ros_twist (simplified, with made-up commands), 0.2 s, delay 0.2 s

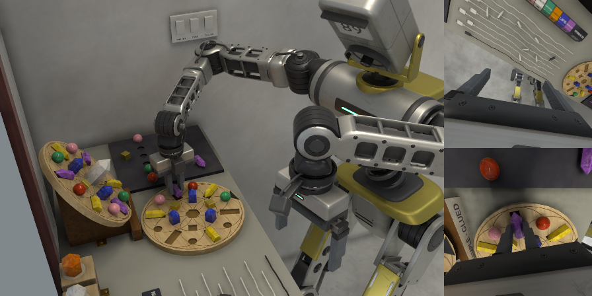R 381 -364 842, -1 0 -100, -100 9 1, 22. L 470 210 1130, 0 0 -100, 0 -100 0, 110. Base. Camera 931 624 1728, -49 -67 -56, -80 60 -3

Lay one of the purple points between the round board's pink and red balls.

right_twist: {linear: {x: -0.002, y: 0.000, z: -0.030}, angular: {x: 0.00, y: 0.00, z: 0.00}}
right_gripper: {position: 0.000}
left_twist: {linear: {x: 0.000, y: 0.000, z: 0.000}, angular: {x: 0.00, y: 0.00, z: 0.00}}
left_gripper: {position: 0.110}
cmd_vel: {linear: {x: 0.000, y: 0.000}, angular: {z: 0.00}}
